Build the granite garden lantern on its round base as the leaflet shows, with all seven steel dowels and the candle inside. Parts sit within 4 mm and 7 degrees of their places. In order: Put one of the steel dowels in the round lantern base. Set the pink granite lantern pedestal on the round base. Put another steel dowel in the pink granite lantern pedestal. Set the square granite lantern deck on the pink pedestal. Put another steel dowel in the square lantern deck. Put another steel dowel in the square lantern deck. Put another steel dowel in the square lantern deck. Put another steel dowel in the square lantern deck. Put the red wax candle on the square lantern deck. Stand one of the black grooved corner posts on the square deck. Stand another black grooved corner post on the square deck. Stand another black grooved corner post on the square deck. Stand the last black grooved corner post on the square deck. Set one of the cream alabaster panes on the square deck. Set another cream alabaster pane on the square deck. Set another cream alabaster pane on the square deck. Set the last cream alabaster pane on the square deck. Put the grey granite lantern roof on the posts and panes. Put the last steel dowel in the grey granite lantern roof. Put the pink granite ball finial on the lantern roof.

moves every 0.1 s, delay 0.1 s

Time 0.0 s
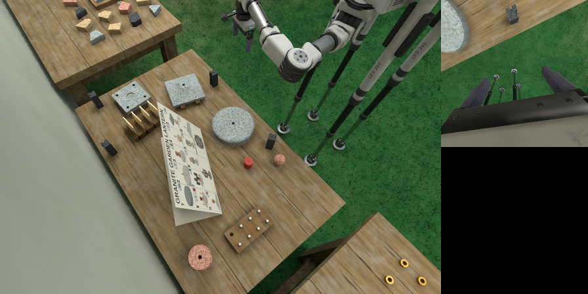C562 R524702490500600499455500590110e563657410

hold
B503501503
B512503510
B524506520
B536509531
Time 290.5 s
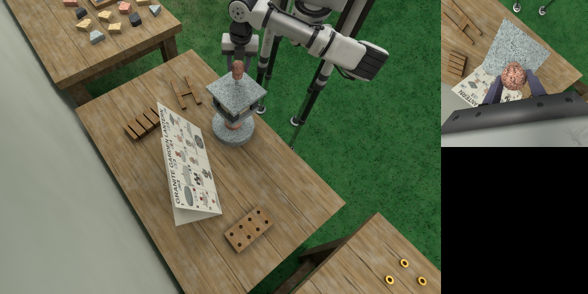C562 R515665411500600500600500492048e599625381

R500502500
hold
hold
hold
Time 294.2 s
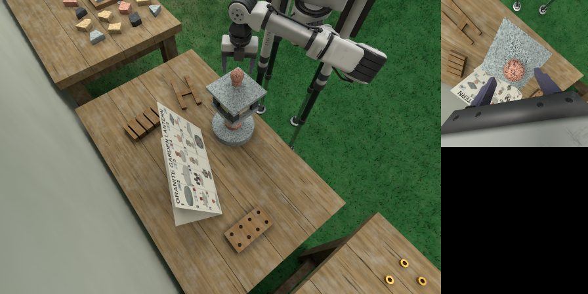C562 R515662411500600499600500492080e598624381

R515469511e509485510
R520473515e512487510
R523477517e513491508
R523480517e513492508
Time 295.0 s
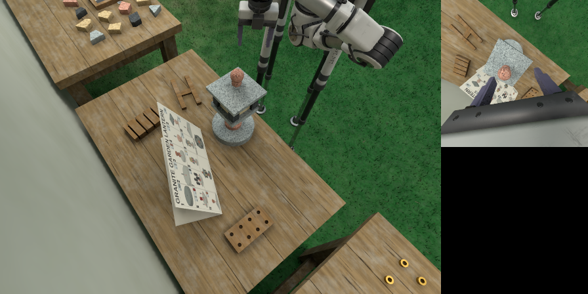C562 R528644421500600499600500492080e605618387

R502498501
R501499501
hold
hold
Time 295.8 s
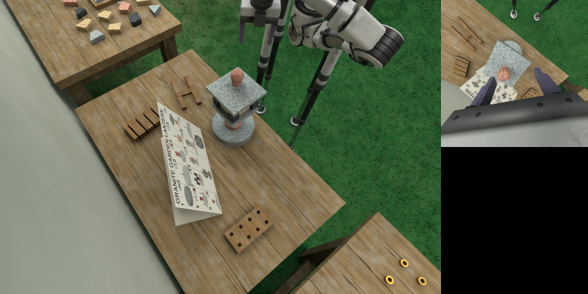C562 R529643422500600499600500492080e605618387

hold
hold
hold
hold
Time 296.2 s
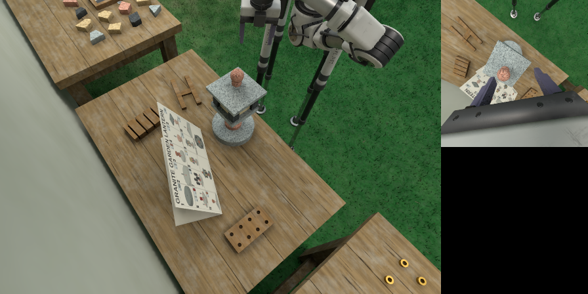C562 R529643422500600499600500492080e605618387

done
